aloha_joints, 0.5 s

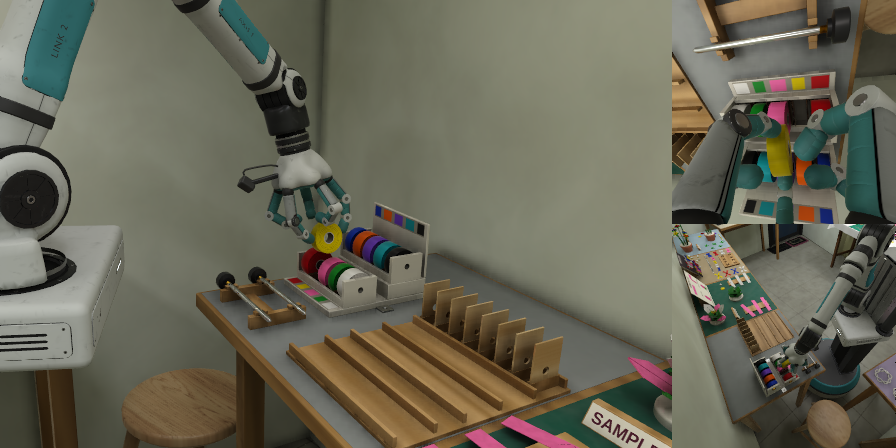R joints -40 16 115 -20 44 6, 481 278 107, 25 -10 -96, 66 74 9, 48, tips 0 -19 144, 25 -8 109, 16 22 109, -29 42 148, -26 -9 108. Torso joints 593. Base. Camera 300 -808 448, 19 94 -28, 98 -18 4
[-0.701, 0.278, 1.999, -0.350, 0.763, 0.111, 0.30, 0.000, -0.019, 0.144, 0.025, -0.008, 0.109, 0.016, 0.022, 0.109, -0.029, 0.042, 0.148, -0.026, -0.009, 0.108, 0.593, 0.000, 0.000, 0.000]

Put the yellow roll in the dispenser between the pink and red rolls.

[-0.742, 0.333, 1.948, -0.377, 0.776, 0.170, 0.21, 0.000, -0.015, 0.142, 0.025, -0.008, 0.109, 0.016, 0.022, 0.109, -0.026, 0.036, 0.147, -0.026, -0.009, 0.108, 0.593, 0.000, 0.000, 0.000]
